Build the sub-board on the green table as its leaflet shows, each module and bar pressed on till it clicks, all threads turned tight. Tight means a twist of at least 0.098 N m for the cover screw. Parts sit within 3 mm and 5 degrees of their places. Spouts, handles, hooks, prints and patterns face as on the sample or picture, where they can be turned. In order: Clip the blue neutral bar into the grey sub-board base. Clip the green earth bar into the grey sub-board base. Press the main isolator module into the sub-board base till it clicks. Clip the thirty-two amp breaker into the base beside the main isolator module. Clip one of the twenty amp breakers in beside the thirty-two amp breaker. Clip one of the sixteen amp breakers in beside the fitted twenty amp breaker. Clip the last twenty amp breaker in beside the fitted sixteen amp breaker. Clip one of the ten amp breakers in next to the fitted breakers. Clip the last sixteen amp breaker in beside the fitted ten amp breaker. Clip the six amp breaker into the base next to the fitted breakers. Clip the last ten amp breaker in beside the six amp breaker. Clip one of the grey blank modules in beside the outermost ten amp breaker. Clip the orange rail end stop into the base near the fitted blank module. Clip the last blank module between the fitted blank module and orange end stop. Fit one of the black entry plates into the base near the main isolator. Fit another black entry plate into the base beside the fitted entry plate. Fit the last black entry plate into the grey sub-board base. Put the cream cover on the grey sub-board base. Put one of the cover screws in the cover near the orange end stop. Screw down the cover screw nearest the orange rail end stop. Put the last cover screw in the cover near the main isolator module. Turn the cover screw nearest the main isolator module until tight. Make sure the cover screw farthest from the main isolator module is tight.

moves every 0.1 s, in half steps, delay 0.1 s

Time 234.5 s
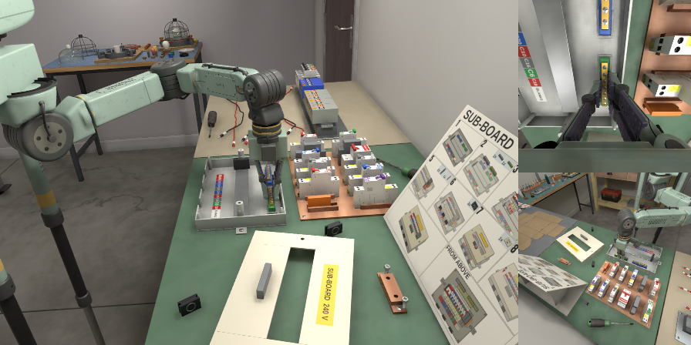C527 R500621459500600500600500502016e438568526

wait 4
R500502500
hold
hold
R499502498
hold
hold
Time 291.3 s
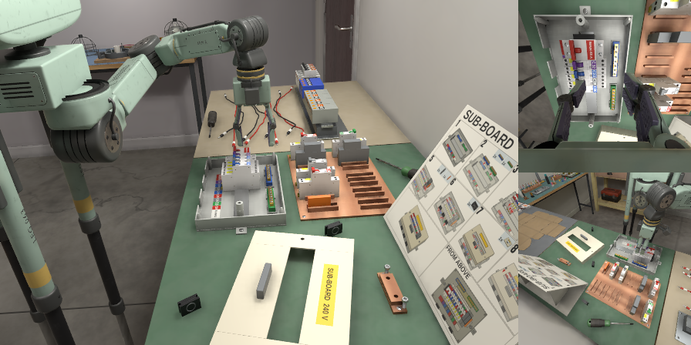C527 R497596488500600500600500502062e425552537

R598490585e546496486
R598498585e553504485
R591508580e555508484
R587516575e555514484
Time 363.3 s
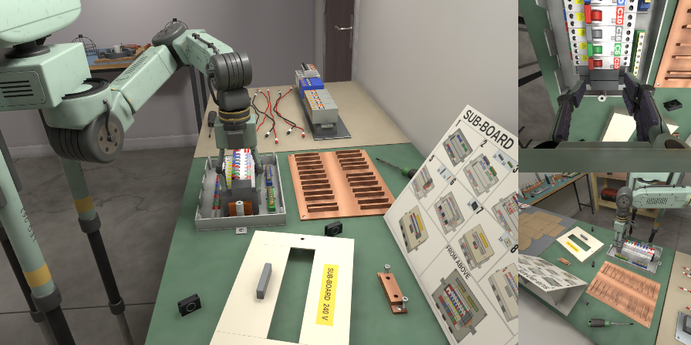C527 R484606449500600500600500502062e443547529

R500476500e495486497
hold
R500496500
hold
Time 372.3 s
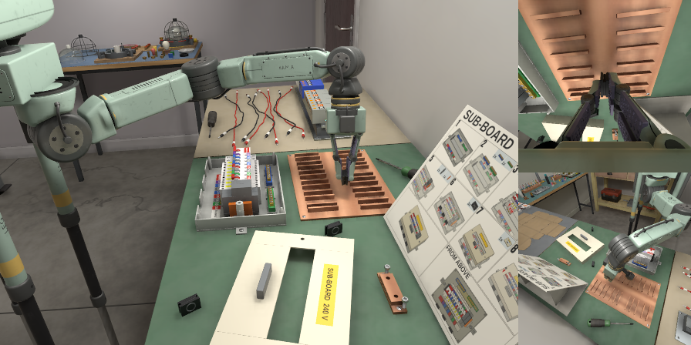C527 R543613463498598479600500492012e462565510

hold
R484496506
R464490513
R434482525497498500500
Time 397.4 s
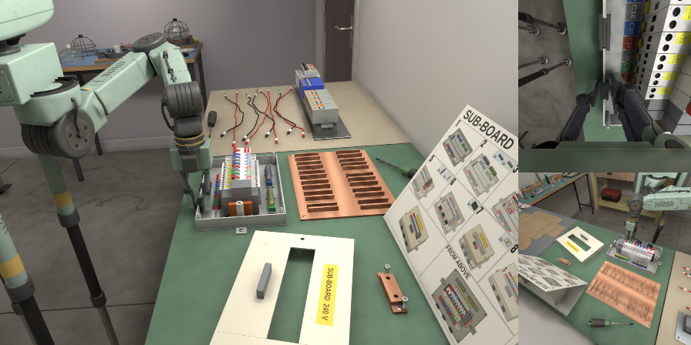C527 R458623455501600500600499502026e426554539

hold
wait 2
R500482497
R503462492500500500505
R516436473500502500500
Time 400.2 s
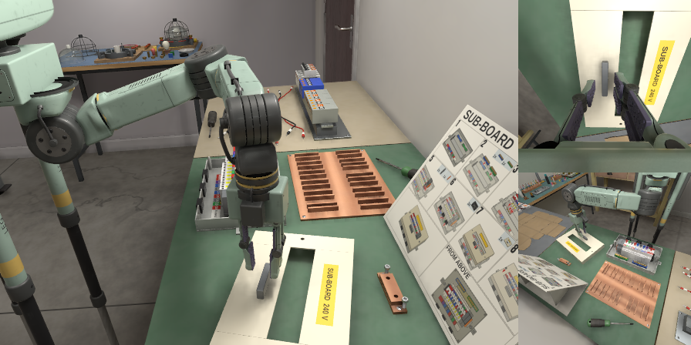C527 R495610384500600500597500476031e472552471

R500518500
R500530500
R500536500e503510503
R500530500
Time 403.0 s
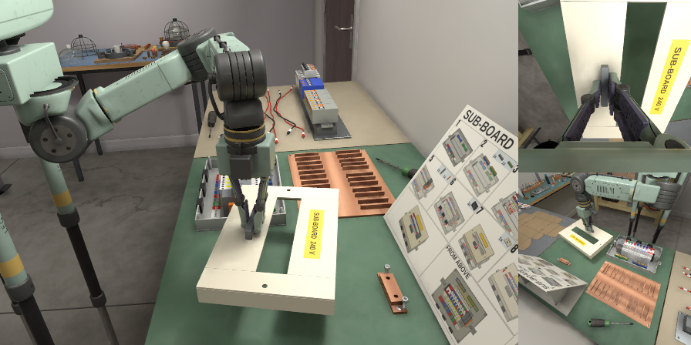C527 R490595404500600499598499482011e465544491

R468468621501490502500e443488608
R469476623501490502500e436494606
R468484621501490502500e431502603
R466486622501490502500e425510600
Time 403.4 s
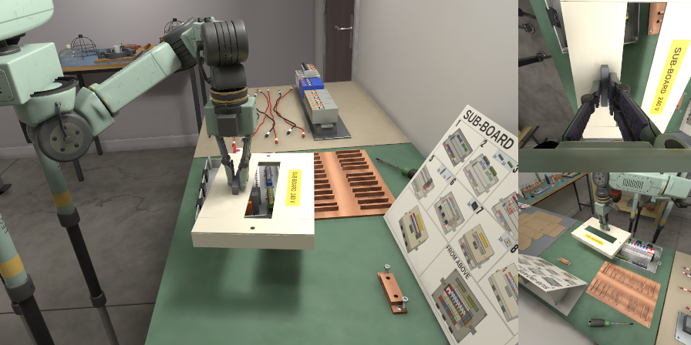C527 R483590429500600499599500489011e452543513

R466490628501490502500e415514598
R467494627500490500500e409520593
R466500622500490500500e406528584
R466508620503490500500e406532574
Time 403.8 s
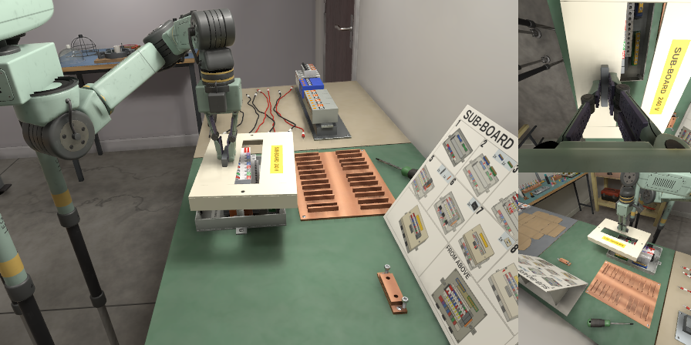C527 R476589455500600499600500496011e433548533

R471522607503492500500e409532563
R479534585500494500500e411506543
R486544554500496500500e434500528
R493544522e472510514
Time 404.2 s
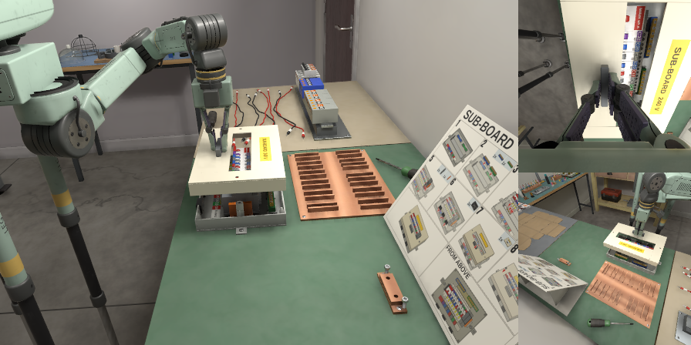C527 R471596473500600499600500501011e416551543

R498532504e495512504
R503514500
R500502500
hold
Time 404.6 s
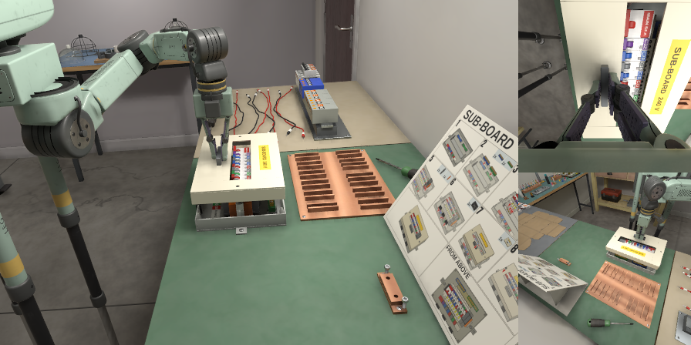C527 R471600474500600500600500501011e415553544

hold
hold
R498506501
R498516501500498497500
R498522501
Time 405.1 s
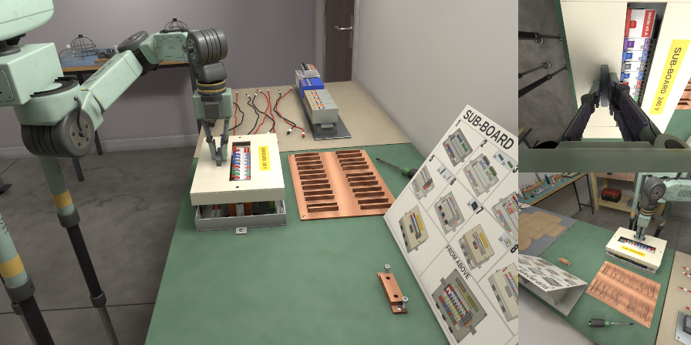C527 R471602474500600500600500502011e415554544

R500524500
R500526500
R500526500
R500522500
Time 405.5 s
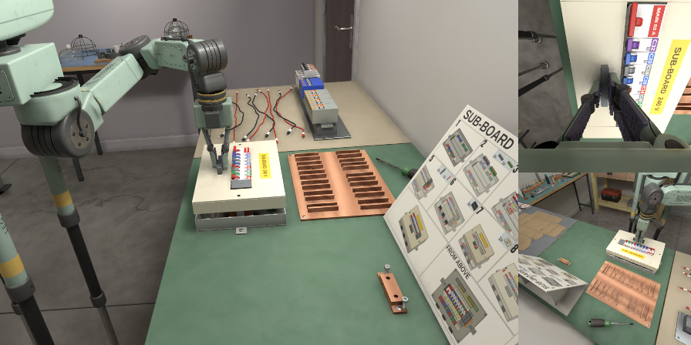C527 R471608474501600500600499502011e415557545

R500516500
R500508500
hold
hold
R500504500500500500513
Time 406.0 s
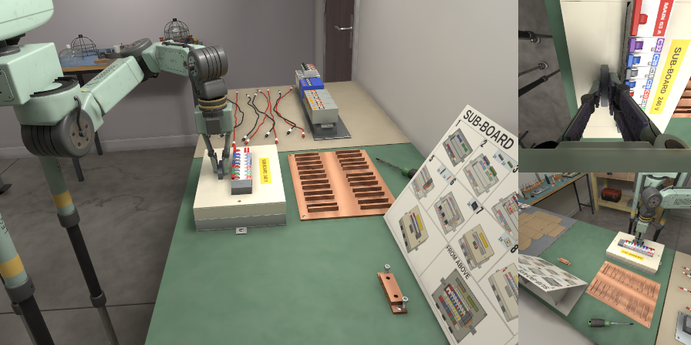C527 R471610474501600500600499502011e415558545

hold
hold
hold
hold
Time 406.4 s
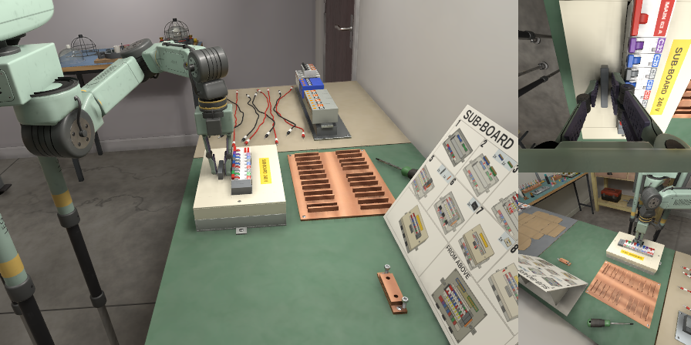C527 R471610474501600500600499502024e415559545

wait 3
R500490500e499490498
R500478500e497482497
R500464500
R500458500
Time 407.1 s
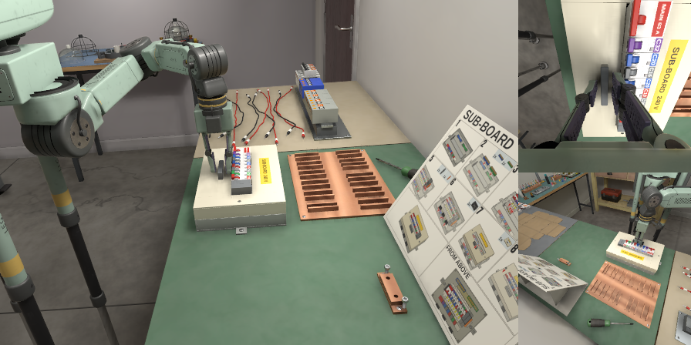C527 R471607474501600500600499502024e415556545

R500464500
R500478500
R500490500
hold
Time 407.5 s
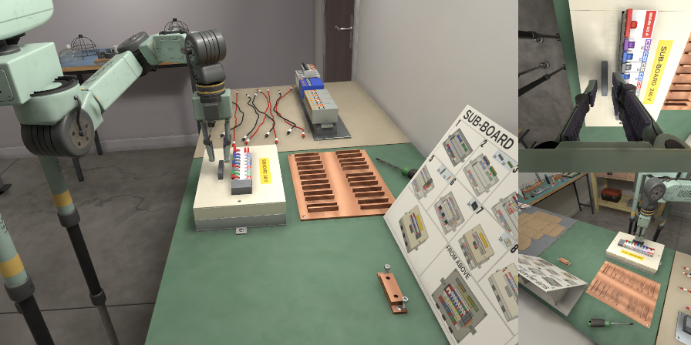C527 R471601474501600500600499502024e415554544

hold
hold
B504501500
B515504500
B530509500
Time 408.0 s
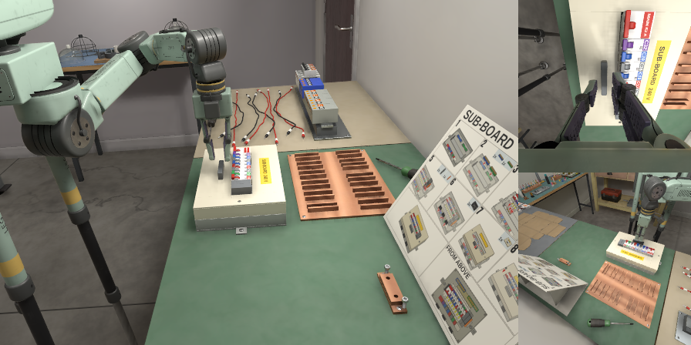C527 R472600474501600500600499502024e417554545

B544513500
B553516500
B555516500
B552515500
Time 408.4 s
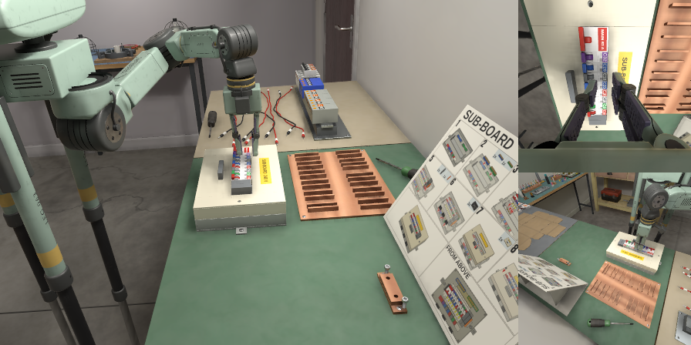C527 R493601481501600500600499502024e437554551

B544513500
B531509499
B515504499
hold
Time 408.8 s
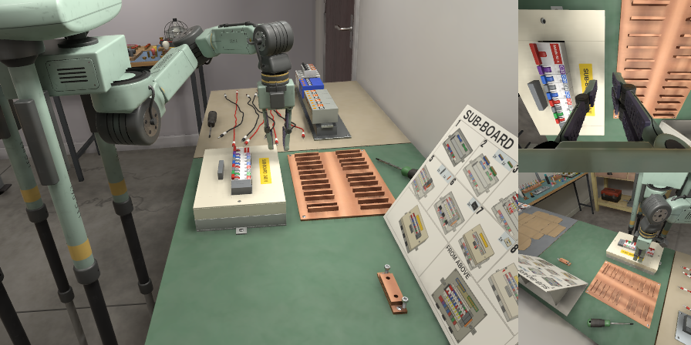C527 R508601485500600500600500502024e452554555

hold
hold
hold
hold
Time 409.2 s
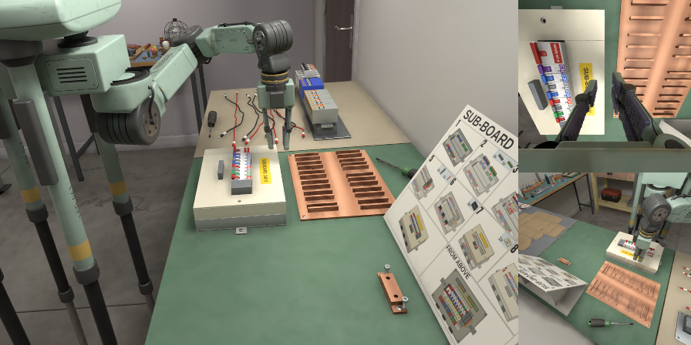C527 R507601485501600500600499502024e451554555

hold
R507500483
R515502463500500500494
R527504431
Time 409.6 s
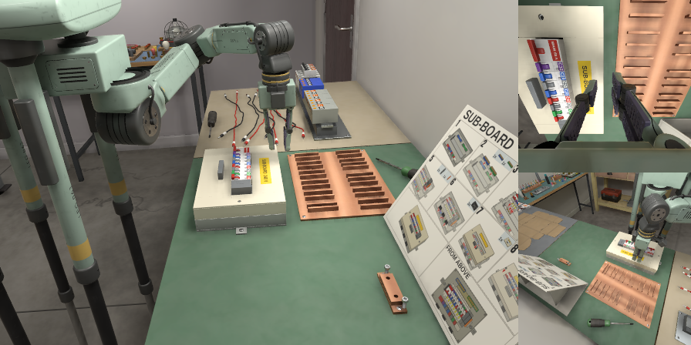C527 R508601481501600500600499502023e455553553

R539506405e592476447
R545506384e606470426
R547506380e604472415
R550506374e603480405
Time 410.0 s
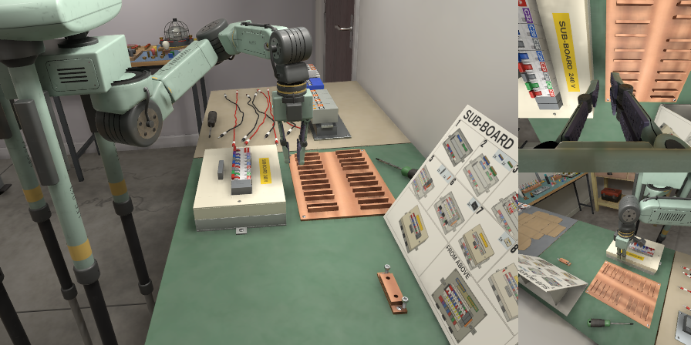C527 R517602459500600500600500502018e476548539

R551506376e596488397
R548506376e587494395
R548506379e575498392
R550508374e569504387
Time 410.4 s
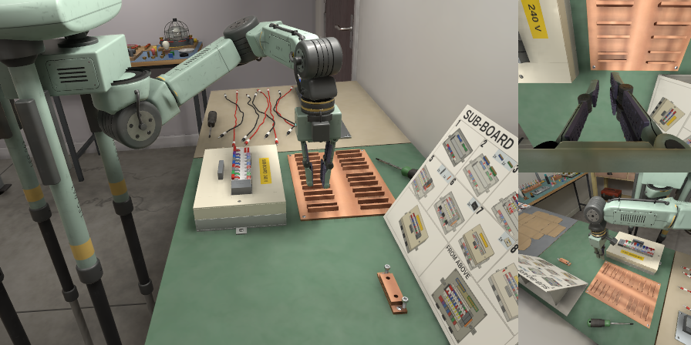C527 R527603433500600500600500502018e494546517

R551508376e561508381
R550508374500500500500e552510377
R550510377e543514375
R550514377e533518373
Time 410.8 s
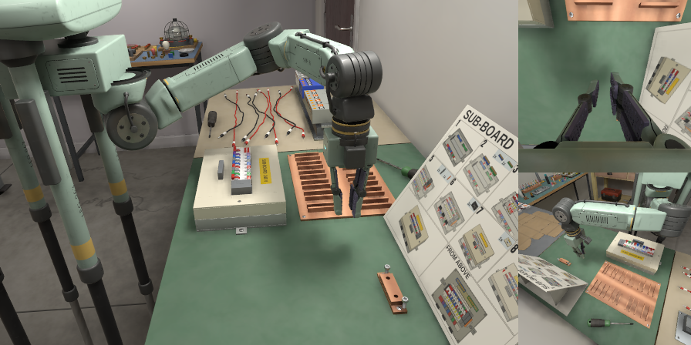C527 R538605407499600501600501502018e506548491

R549518380e523524374
R549520380e513528372
R546526386e504532374
R537534409e499532395
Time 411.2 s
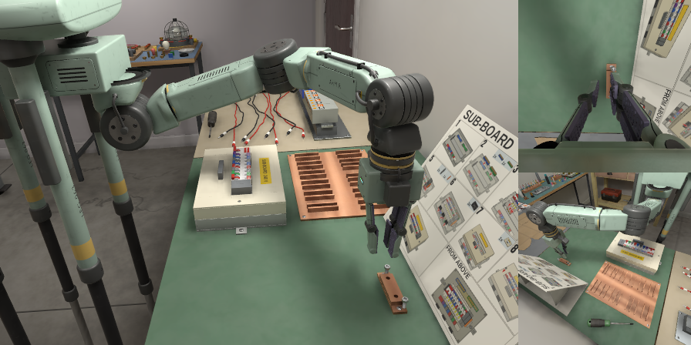C527 R547609383499600501600501502018e509554464

R527542439e496530432
R516540467
R506532489
R503518500
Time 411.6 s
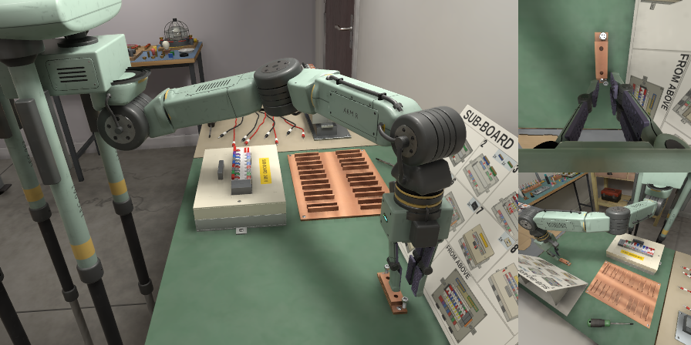C527 R551617374500600501600500502018e509559453

hold
hold
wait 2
R498500501
hold
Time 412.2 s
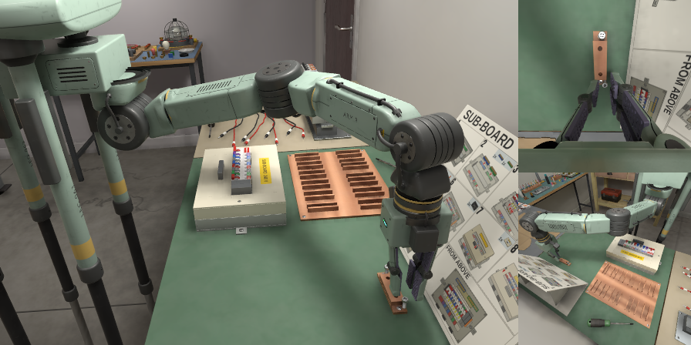C527 R551617374500600500600500502018e509559454

hold
hold
R500508500
R501518502
R501520502
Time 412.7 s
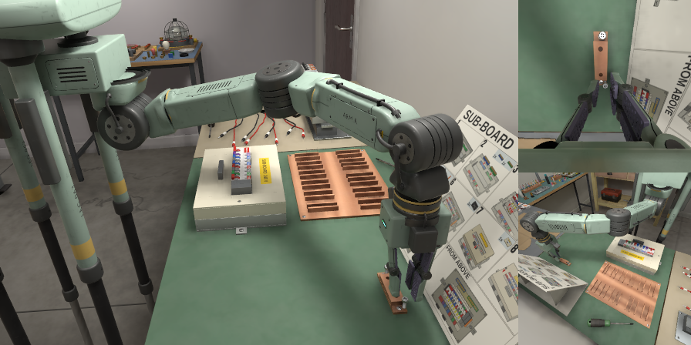C527 R551619374500600500600500502018e509560454

R500516500
R500508500
R500504500
hold
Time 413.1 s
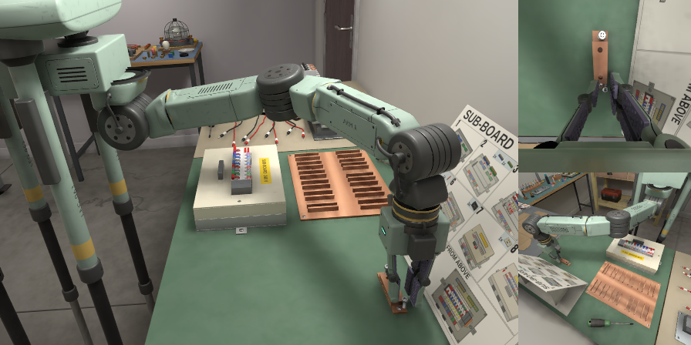C527 R551621374500600500600500502018e509561455

R500500500498500501482
hold
R500500500500500500500
hold
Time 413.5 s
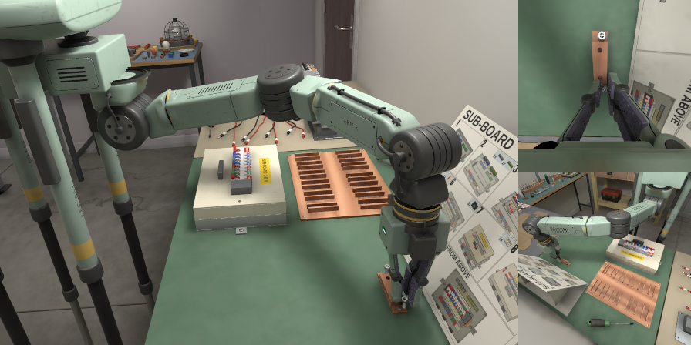C527 R551621375500600500600500502010e509561455

hold
hold
hold
hold
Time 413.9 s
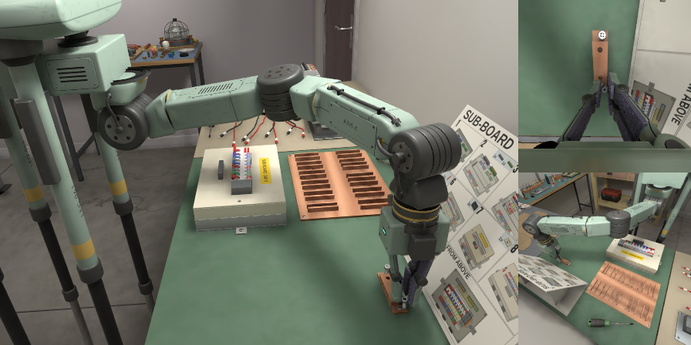C527 R551621374500600500600500502009e509561455

hold
hold
R495484504
R489466512500502500500
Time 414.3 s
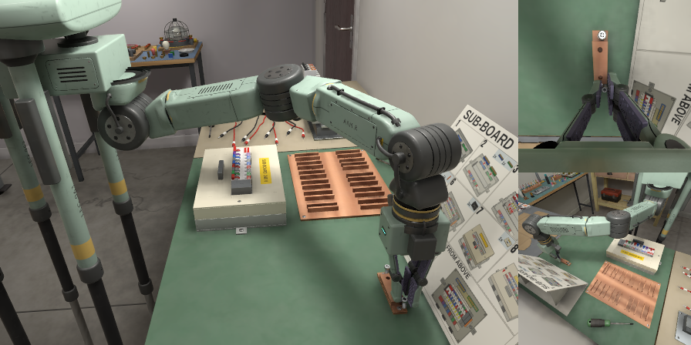C527 R550620375500600500600500502009e509561455

R468448533500504500500e500462548
R445440556500506500500e499450578
R425442576500510500500e496450602
R415452585500510503500e490458607
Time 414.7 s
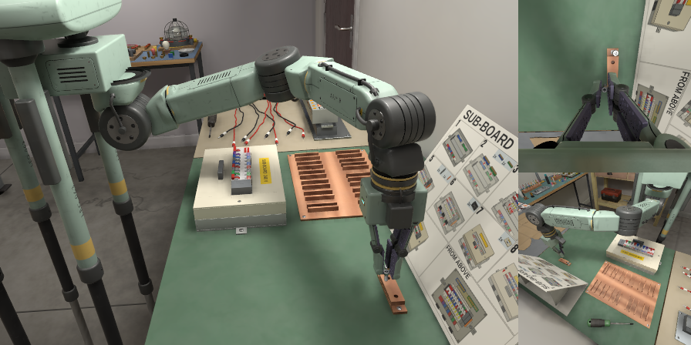C527 R540609385501600500600499497009e509552470

R409462590501510504500e483464608
R407468591501512504500e477470605
R404474594503512503500e482500604
R404478594501512502500e482516598
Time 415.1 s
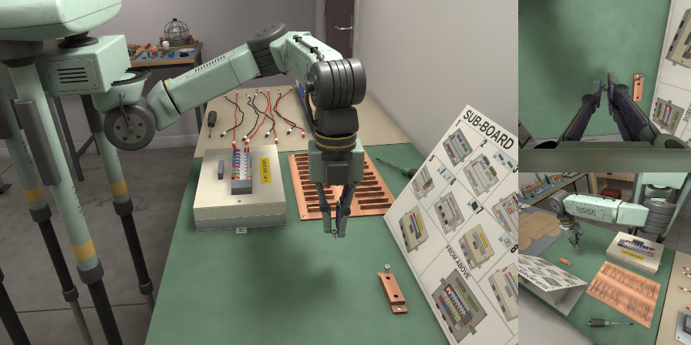C527 R521602403501600500599499489009e505547493

R406482593501512502500e473510597
R406482593501512504500e462498594
R406486593501510504500
R407490591503510503500
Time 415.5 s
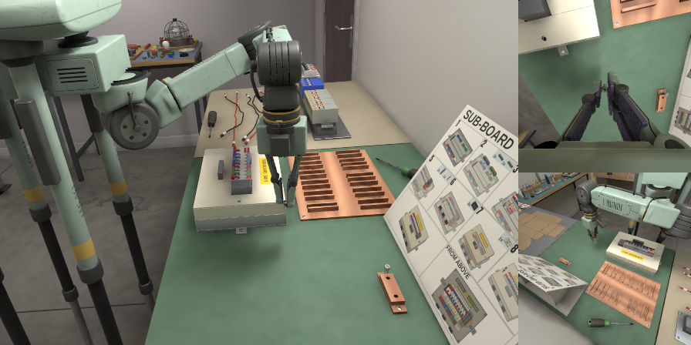C527 R502598423501600499598499481009e497548513

R409496590501512502500
R418504582501510502500e443502581
R438522562501508504500e452500563
R459536541
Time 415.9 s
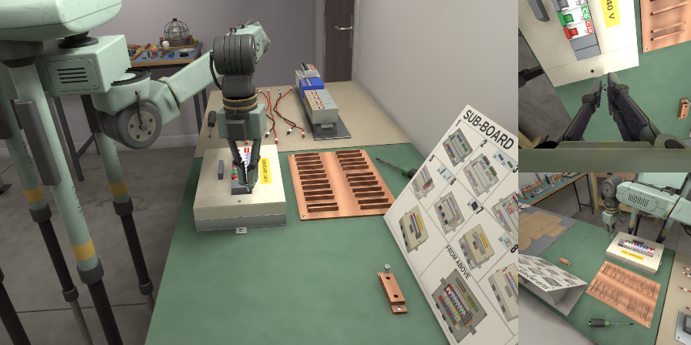C527 R486600439501600500597499475009e487549529

R479538518
R492530507500502500500
R498516501
hold
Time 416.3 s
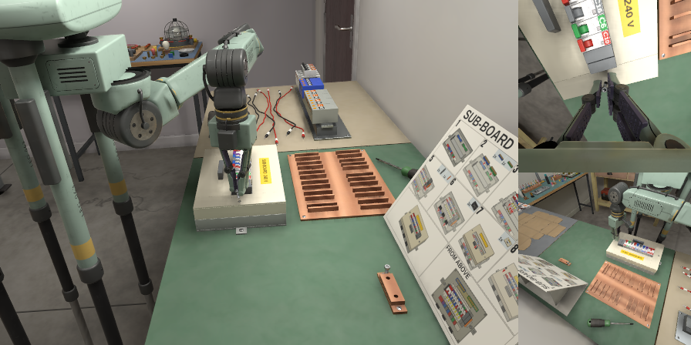C527 R483606442500600500596500473009e486552532

hold
hold
R502504499
R502508499500502500500
R502510499
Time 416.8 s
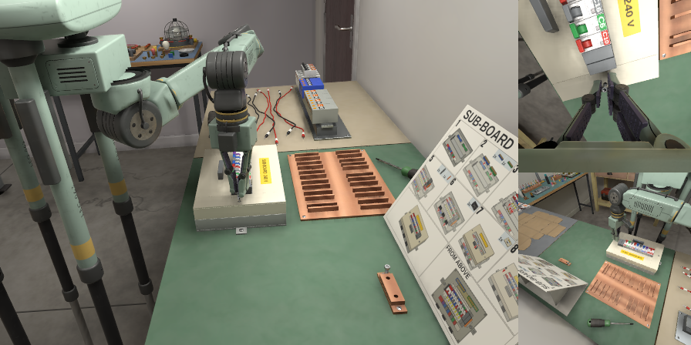C527 R483607442500600500596500473009e486552532

R500508500
R500504500
hold
hold
R500504500
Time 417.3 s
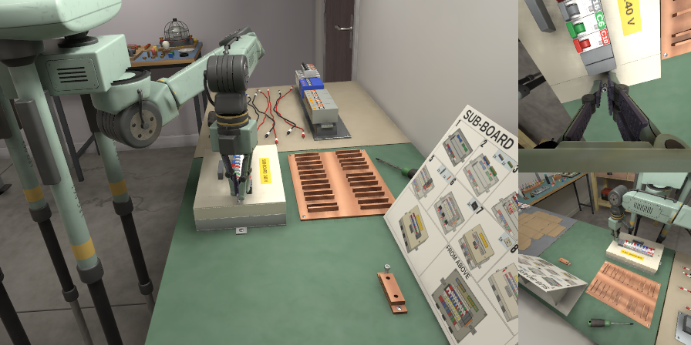C527 R483608441500600500596500472009e486553532

R500506500
hold
R500502500
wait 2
R500502500
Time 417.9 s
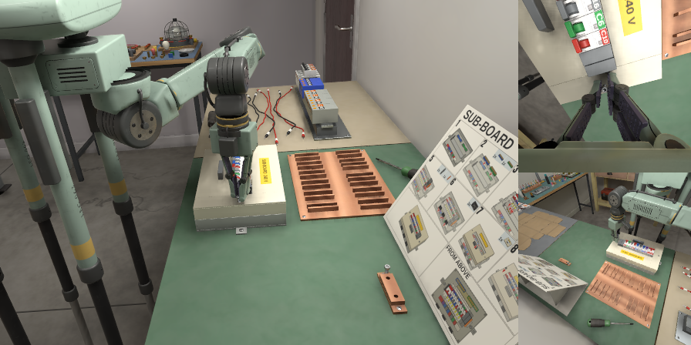C527 R483609441500600500596500472009e486553532

R500506500
R500508500
R500506500500502500500
R500504500500518500500
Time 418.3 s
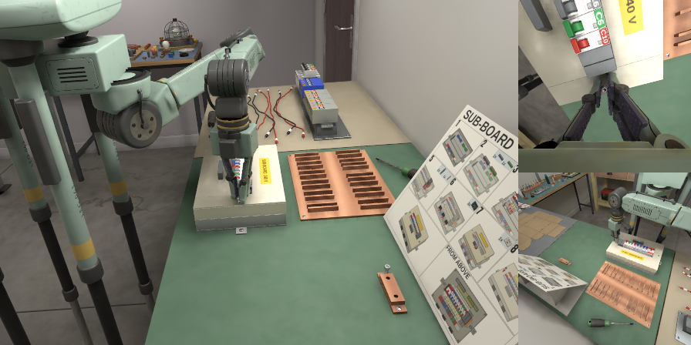C527 R483610441500600500596500472009e487554532

R502502499500540500500e507514496
R503502497500574500500
R505502496500602500500e522546492
R505502496500618500500
